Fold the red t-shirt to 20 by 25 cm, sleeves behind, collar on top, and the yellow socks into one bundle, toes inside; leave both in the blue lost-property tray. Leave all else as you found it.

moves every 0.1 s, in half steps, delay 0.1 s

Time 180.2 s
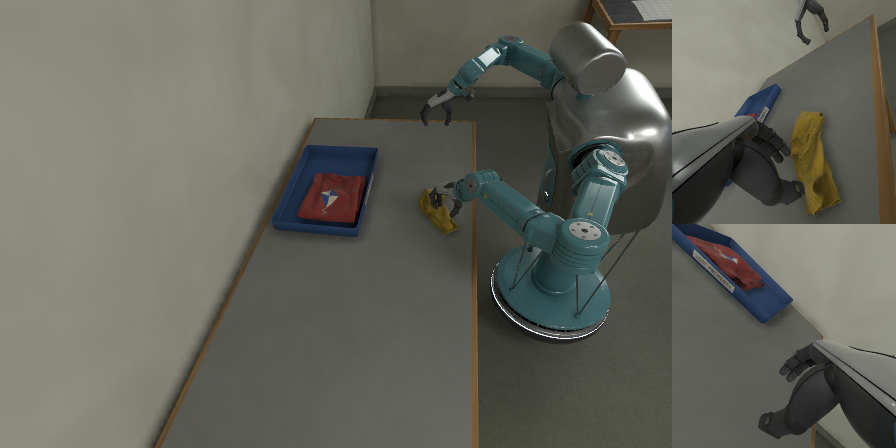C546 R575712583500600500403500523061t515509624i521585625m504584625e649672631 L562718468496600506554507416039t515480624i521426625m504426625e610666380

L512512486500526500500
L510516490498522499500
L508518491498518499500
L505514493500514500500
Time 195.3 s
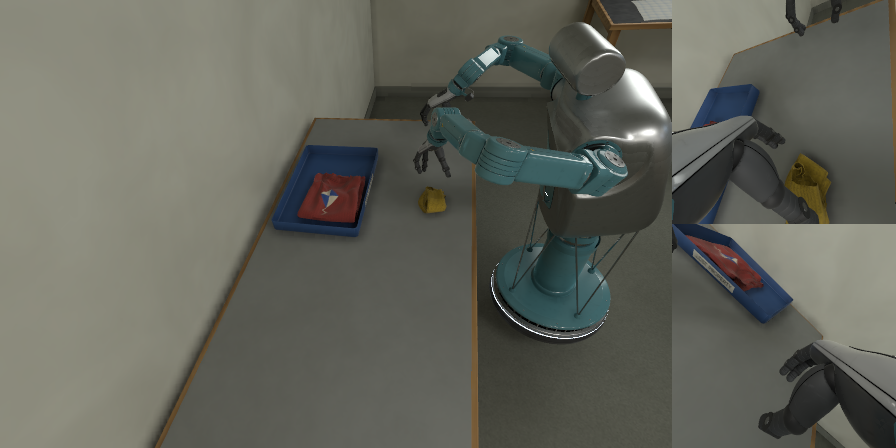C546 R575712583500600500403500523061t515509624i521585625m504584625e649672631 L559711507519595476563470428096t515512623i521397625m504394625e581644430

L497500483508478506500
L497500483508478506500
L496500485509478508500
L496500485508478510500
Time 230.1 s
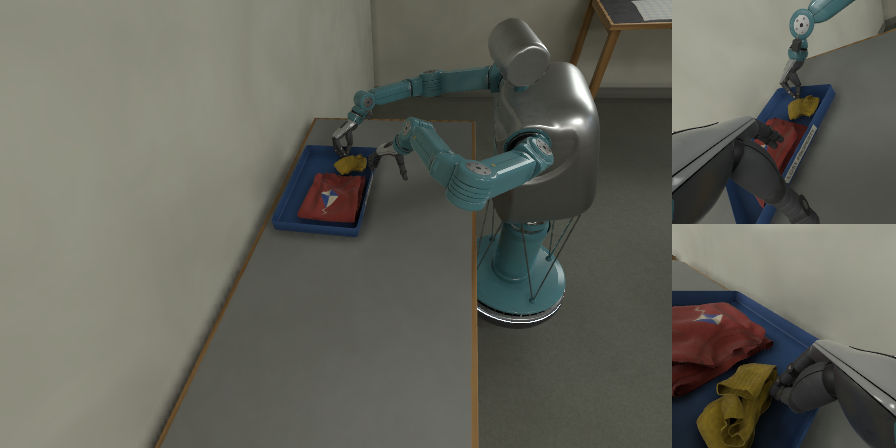C546 R483727565505591458401500488000t514547621i524546624m503551624e573686612 L521702502500600500579500438096t515512623i521395624m504394625e560648416

R499484523t501477503i499522502m500518502
R502480518i499516501m501513501
R503474514i498509500
R503468509
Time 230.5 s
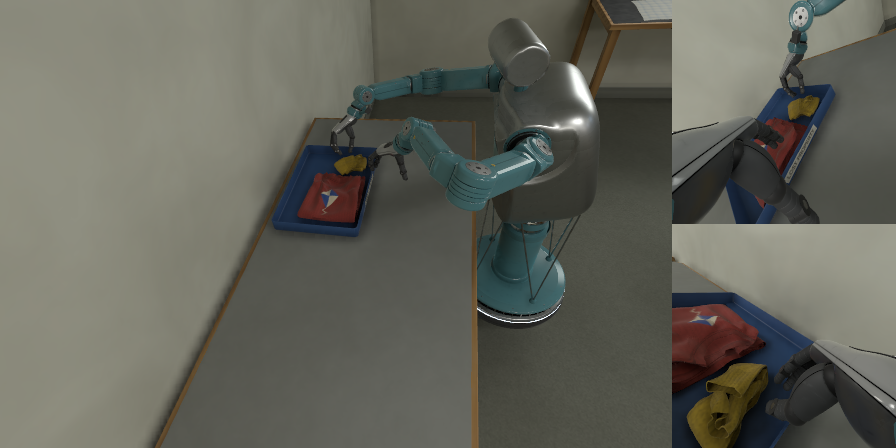C546 R484723570505591458401500488029t515525624i522568626m504569626e574685614 L521702502500600500579500438096t515512623i521395624m504394625e560648416

R504464505
R505464503
R505472503
R503478502
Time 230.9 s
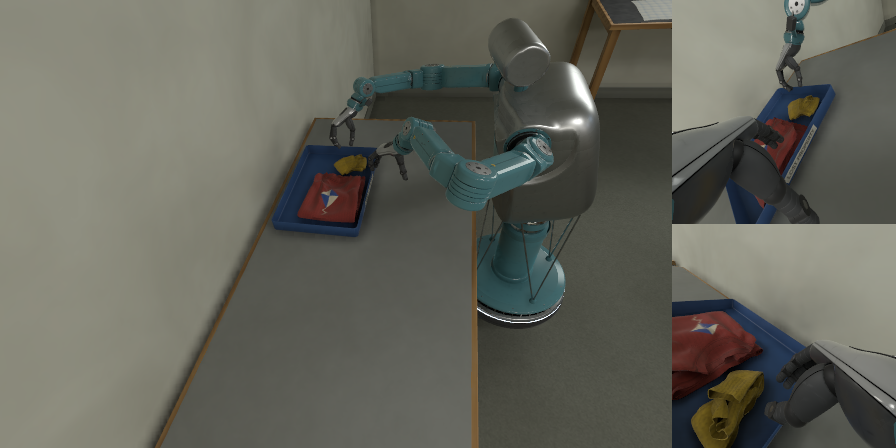C546 R485716570505591458401500488031t515524624i521570626m505570626e574682616 L521702502500600500579500438096t515512623i521395624m504394625e560648416

hold
hold
hold
R506496502503500499500t500498500i500502500m500502500
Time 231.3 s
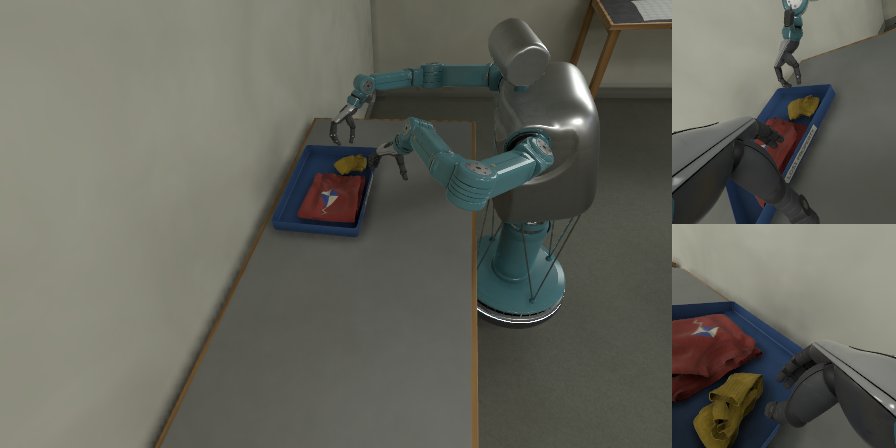C546 R485715571505591458401500488031t515524624i521570626m505570626e574681616 L521702502500600500579500438096t515512623i521395624m504394625e560648416

R515490506504502501500t500493500i500507500m500507500
R524482511506504502500t500487500i500512500m500512500
R530480516507504500500t500484500i500516500m500516500
R537476520510504500500t500482500i500517500m500518500e523478540
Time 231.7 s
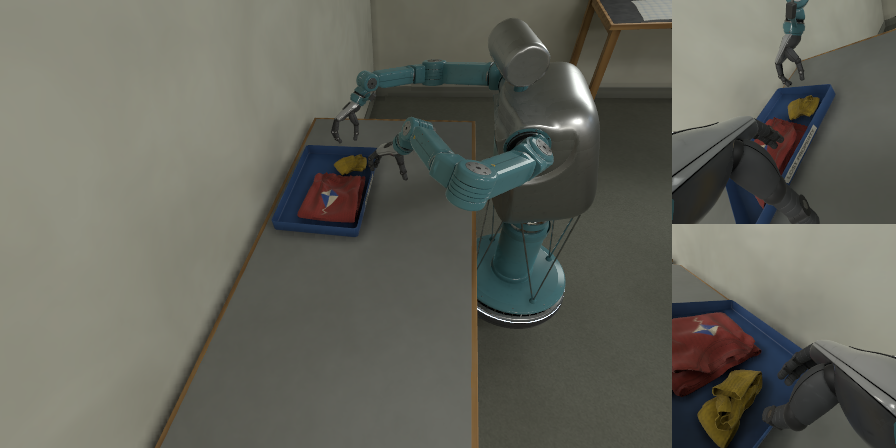C546 R489712573504592462400500491054t515512625i521582626m505582626e578679622 L521702502500600500579500438096t515512623i521395624m504394625e560648416

R541474521512506501500t500482500i500518500m500518500e528474544
R546478522512508501500t501483499i500517499m500518500
R547482520510506500500t501487498i500512498m500513499
R547486520511506498500
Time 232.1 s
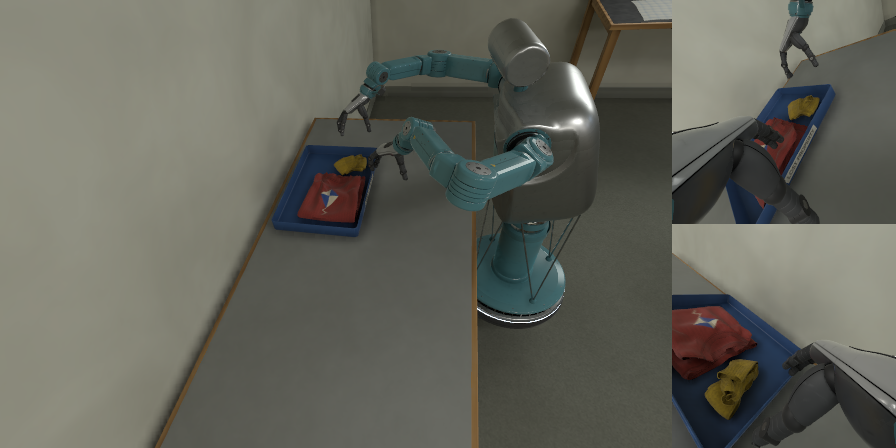C546 R498707577501595469400500496096t515491624i521603625m504604626e584675631 L522702502500600500579500438096t515512623i521395624m504394625e560648416

R549488521513506499500
R549490521513506499500
R549490521511506498500
R550490519511506498500
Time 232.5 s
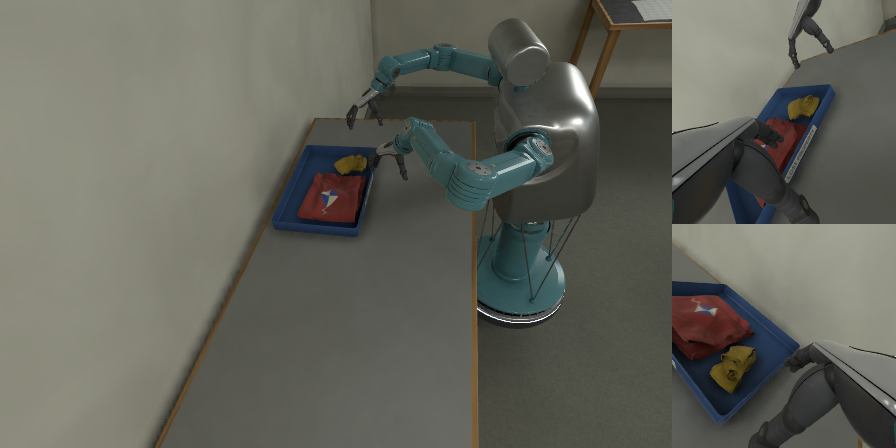C546 R509705582500597478400500500096t515488623i521605624m504606625e590672637 L521702502500600500579500438096t515512623i521395624m504394625e560648416

R550492519511508498500
R552492519511508498500
R552494519513506499500
R552494519513506499500e528482519
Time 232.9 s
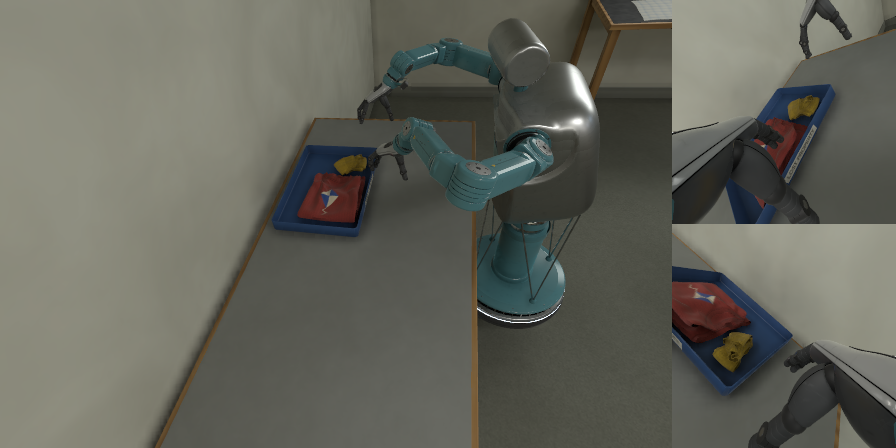C546 R520703586499599486400500506096t515488623i521605624m504606625e596670642 L521702502500600500579500438096t515512623i521395624m504394625e560648416

R552496519511506498500
R554494517511506498500
R554498517511506498500
R548498516510506500500
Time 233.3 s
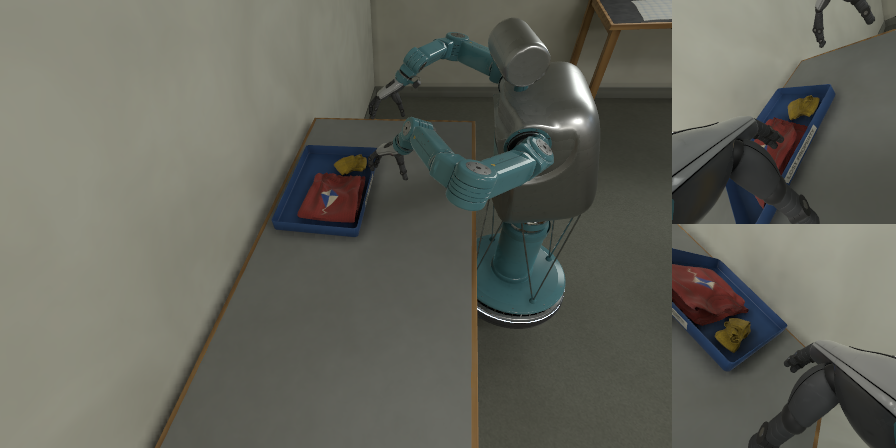C546 R531702591500600494401500511096t515488623i521605624m504606625e602668646 L521702502500600500579500438096t515512623i521395624m504394625e560648416

R541498514508506498500
R534498511507504497500
R524500507506502499500
R512500503
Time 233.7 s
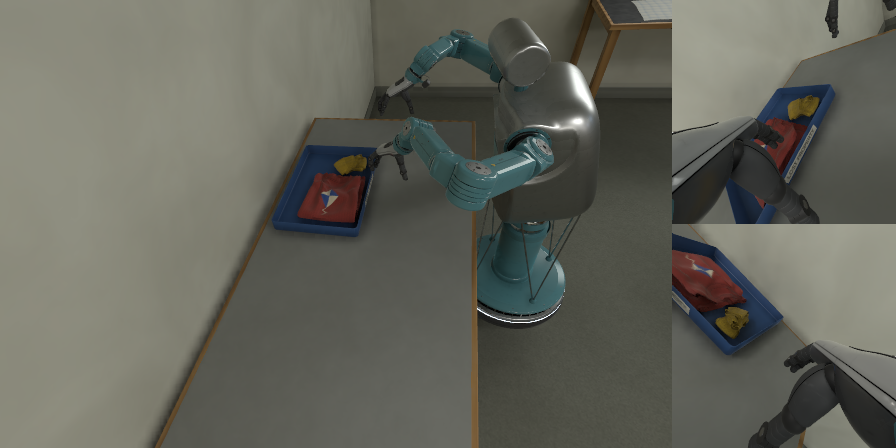C546 R538702593500600500401500514096t515488623i521605624m504606625e606667648 L521702502500600500579500438096t515512623i521395624m504394625e560648416

hold
hold
hold
hold
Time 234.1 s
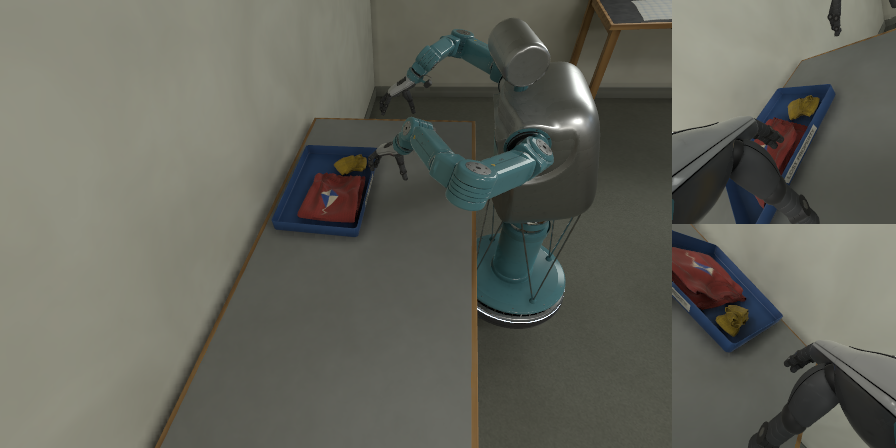C546 R539702593500600500401500514096t515488623i521605624m504606625e606667648 L521702502500600500579500438096t515512623i521395624m504394625e560648416

hold
hold
hold
hold
